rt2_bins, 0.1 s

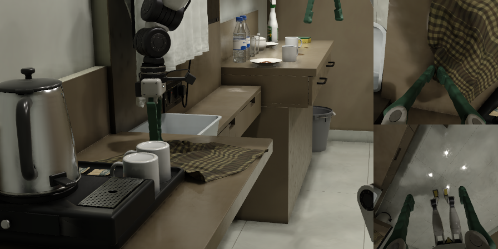R 512 23 1010, 0 0 -100, 0 -100 0, 124. L 204 824 768, -4 3 -100, -82 57 5, 7. Camera -1189 1466 1182, 86 -45 -24, -47 -88 -3

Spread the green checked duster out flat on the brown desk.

0 128 128 128 128 128 128 0 127 129 128 128 128 128 250
